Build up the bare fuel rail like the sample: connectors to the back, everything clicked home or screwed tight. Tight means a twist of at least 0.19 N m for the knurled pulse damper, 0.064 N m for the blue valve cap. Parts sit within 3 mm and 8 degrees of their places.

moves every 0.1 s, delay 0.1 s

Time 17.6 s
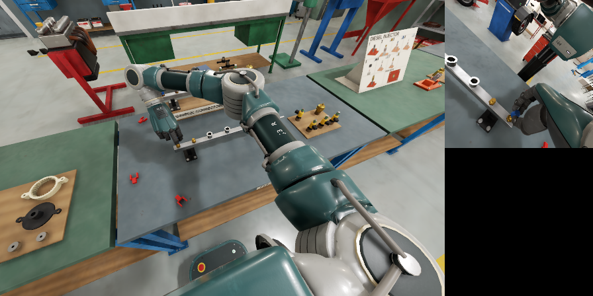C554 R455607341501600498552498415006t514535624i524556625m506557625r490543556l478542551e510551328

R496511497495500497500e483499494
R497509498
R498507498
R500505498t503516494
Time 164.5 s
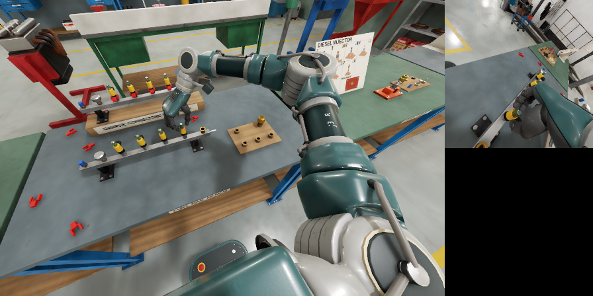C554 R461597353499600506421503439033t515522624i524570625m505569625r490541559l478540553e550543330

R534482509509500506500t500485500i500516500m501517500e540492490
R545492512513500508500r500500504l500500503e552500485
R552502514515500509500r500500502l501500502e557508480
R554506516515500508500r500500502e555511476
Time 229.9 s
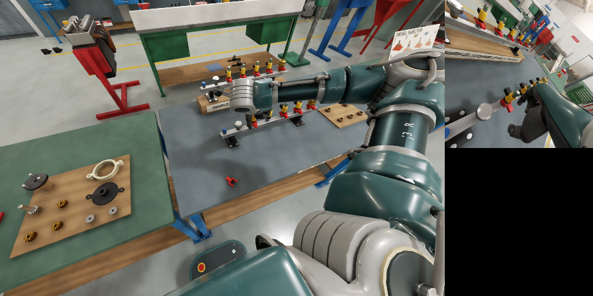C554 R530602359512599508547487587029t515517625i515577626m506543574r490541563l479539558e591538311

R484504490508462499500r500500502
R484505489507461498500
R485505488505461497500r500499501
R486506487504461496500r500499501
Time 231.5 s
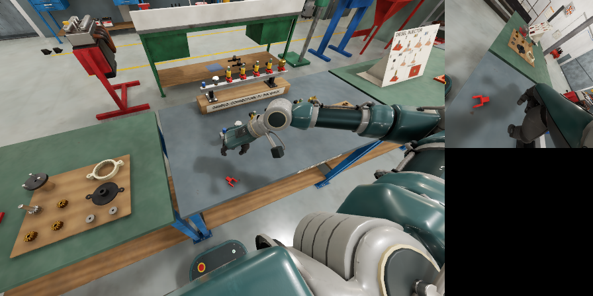C554 R508614326495599513403498477029t515516625i515577626m506543574r490540566l479539559e604547298

R492514478492464495500
R493515483494467496500
R496514489496474497500e473499525
R498512493497481498500e479500518
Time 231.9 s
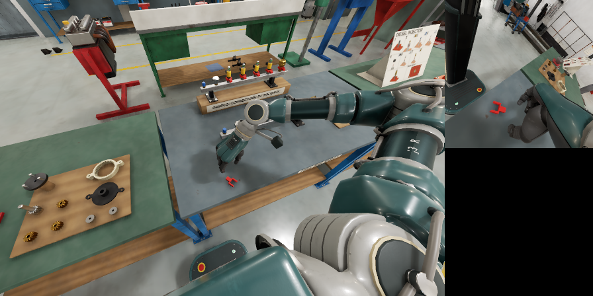C554 R505620317498600502427500432029t515516625i515577626m506543574r490540566l479539559e592546311

R499508496499489499500e488500510
R499505498500495499500
R500503498
hold
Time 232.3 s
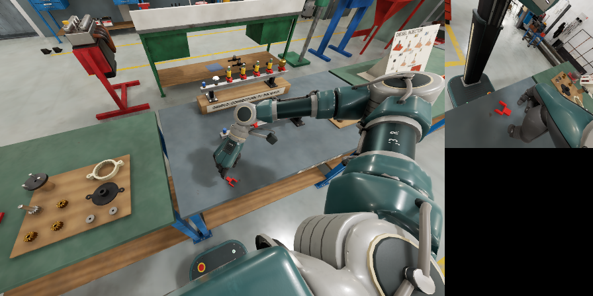C554 R505624316500600500438500422029t515516625i515577626m506543574r490540566l479539559e588546314

hold
R499499499
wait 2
R499504497500501500500t500502500i499497500
R498510494t500505500i499493500
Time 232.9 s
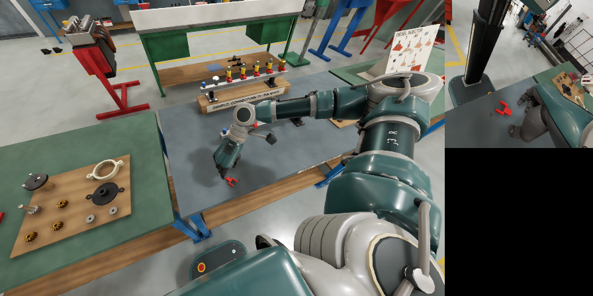C554 R505625316500600500437500422028t515517625i515577626m506543574r490540566l479539559e588546314

R498517492500502500500t500505500
R498520492t500505500i500492500
R499516494t500505500i500492500
R500510497500500500500t500505500i501492499
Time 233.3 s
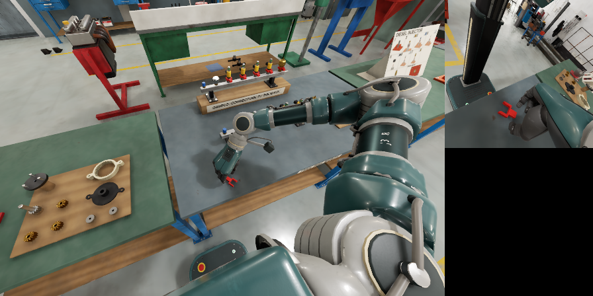C554 R504632313500600500436500423017t515523625i515568626m506543574r490540566l479539559e587549315

Rt500505500i501491499
R499501499500499500500t500505500i501493500
Rt500506500
R499500499500499500500t500506500i500494500
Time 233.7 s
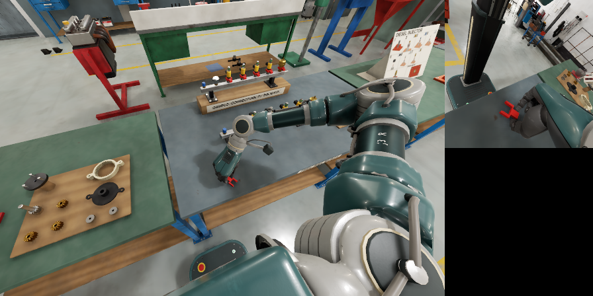C554 R504633313500600500436500423007t515529625i516559626m506543574r490540566l479539559e587550315

R500501499500499500500t500506500i501493500
R500501499500498500500t500502499i500496499
Rt500507498i501493497m500500499r500500499
Rt501513496i502488495m500500497r500500497l501500498
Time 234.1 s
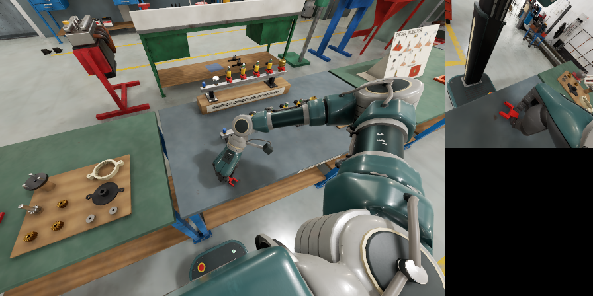C554 R504633313500600499438499422004t515530625i516555626m506544574r490540566l479539559e586550316

Rt502518495i503487494
Rt501517495i502488494m500500497r500500497l501500497
Rt502516495m500500497r500500497
Rt502515495i502486494m500500497r500500497l501500497
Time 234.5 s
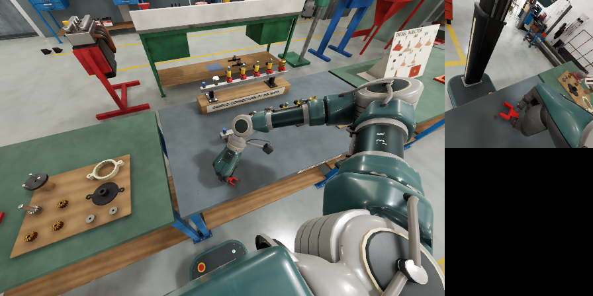C554 R504633313500600499438499422003t514532624i516556626m506544570r490540562l479539556e586550316

R500500499
R500497499501501500500m500500497r500500497l500500498
R502493501501505500500
R505488504501514501500m500500497r500501497l500501498
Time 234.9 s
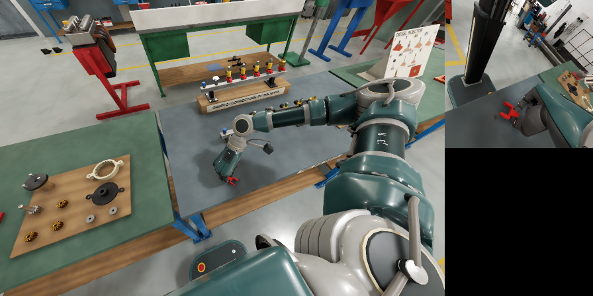C554 R505632314500600500436500424002t514532624i516556626m506544567r490540559l479539553e588549314

R509485507502523501500e527496476
R513485511504531502500m500500497e537496465
R516487514505537504500e540505456
R518489516506540505500t503514495m500501498r499501499l500501499e540510450
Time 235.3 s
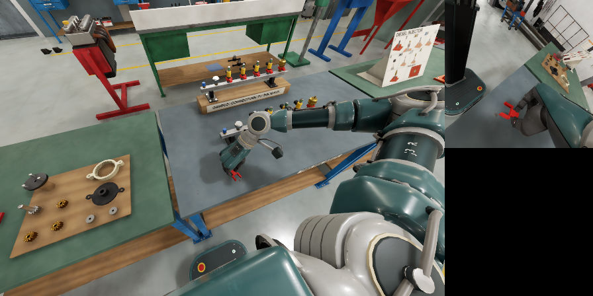C554 R510626319497600505409500458003t514532624i516556626m506544563r490541557l479540552e602549300

R519491517507541505500
R518491517506540506500
R518491518506540506500r500502499l500501500
R518492518505539506500
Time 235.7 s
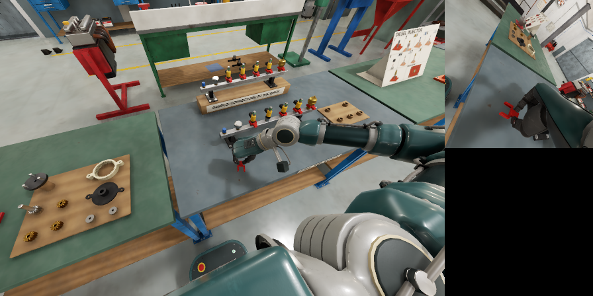C554 R519622328496599517402493517003t515532624i516556626m506545563r490542556l478541551e614554281

R517493517505538507500
R517493517504538507500
R518492518503539507500
R519492519501540507500
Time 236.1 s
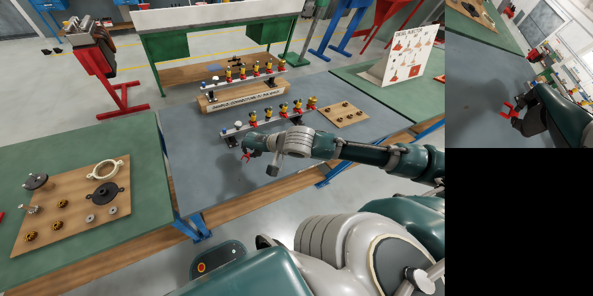C554 R528619336497597524428482566003t515532624i516556626m506545563r490543556l478542551e617556271

R520492520500540508500
R520492521499541507500
R520492521497541507500
R520491522496541506500
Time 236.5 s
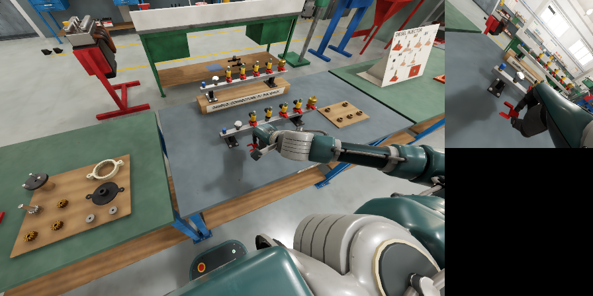C554 R536615345499597523480478595003t515532624i516556626m506545563r490543556l478542551e615555276

R521492522495541505500
R521492521493541505500
R520492521492541504500
R520492521492541503500
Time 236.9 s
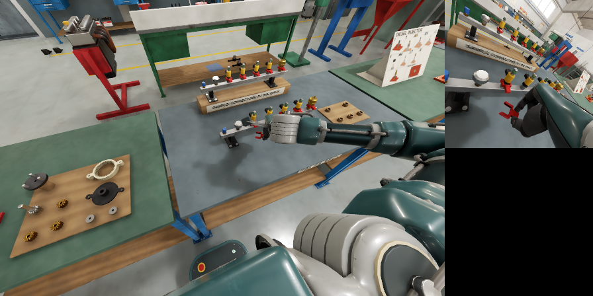C554 R546612354500599514540488591003t515532624i516556626m506545563r490543556l478542551e609550290

R520492520492541503500
R520494519493539502500
R518497517494536501500
R513500514495529500500
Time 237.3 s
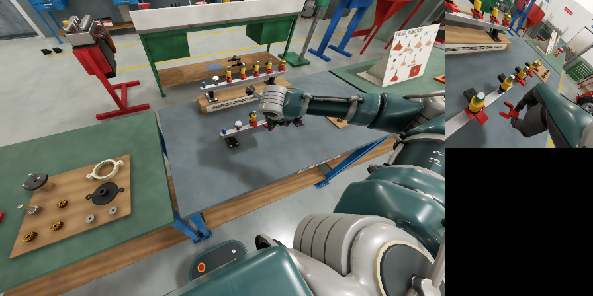C554 R554610362500600503584498555003t515532624i516556626m506545563r490543556l478542551e601546301

R507501511497520500500
R503502507499511500500
R501502503499505500500
R499500501
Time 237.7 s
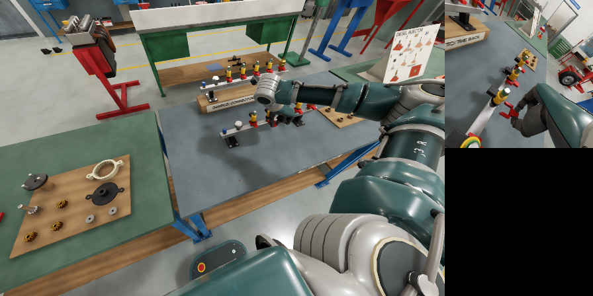C554 R557611366500600500593500536003t515532624i516556626m506545563r490543556l478542551e597545306

hold
R498499500
hold
R499500500
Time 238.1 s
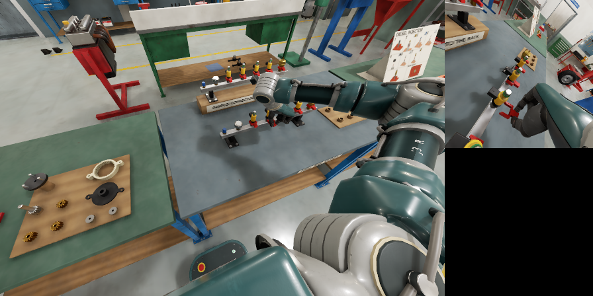C554 R556611366500600500593500536003t515532624i516556626m506545563r490543556l478542551e596545306

hold
hold
R500499500501501499500
R500500502501502499500
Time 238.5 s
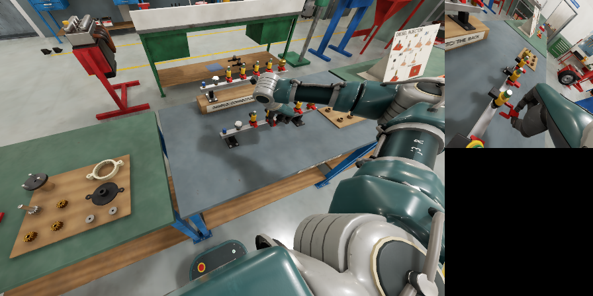C554 R556611367500600500593500536003t515532624i516556626m506545563r490543556l478542551e596545307

R498500505
R496500508
R495500509
R495499509
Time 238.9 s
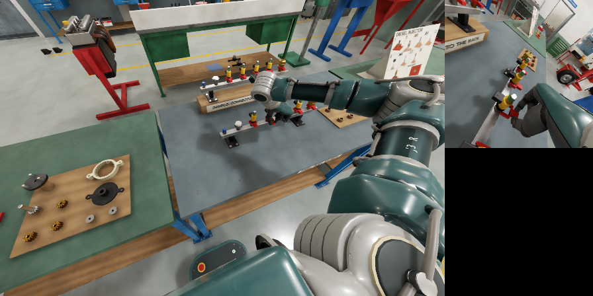C554 R555612370501600500594499535003t515532624i516556626m506545563r490543556l478542551e593545309

R496499509e493497506
R496499509501500500500e493497506
R495499509t504514496e494498505
R495499509
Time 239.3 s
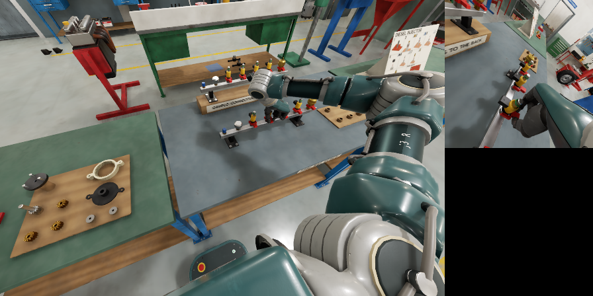C554 R554612374501600500594499535003t512532624i516556626m506545563r490543556l478542551e590544313

hold
Rt509515496
R499499499
R501499495
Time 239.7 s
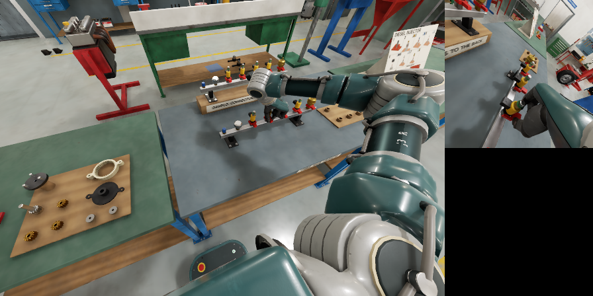C554 R554612374501600500594499535003t513532624i516556626m506545563r490543556l478542551e590544313

R501499494
R501499493
hold
hold
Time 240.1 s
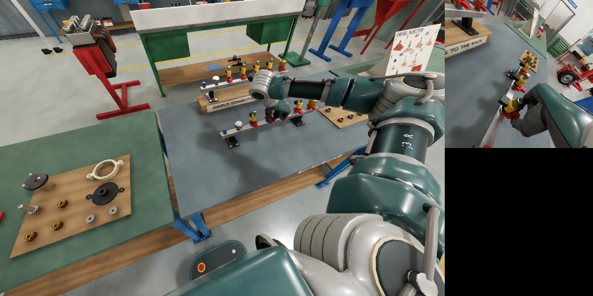C554 R555612372501600501594499535003t516532624i517556626m506545563r490543556l478542551e592544310

hold
hold
Rt503514496
hold
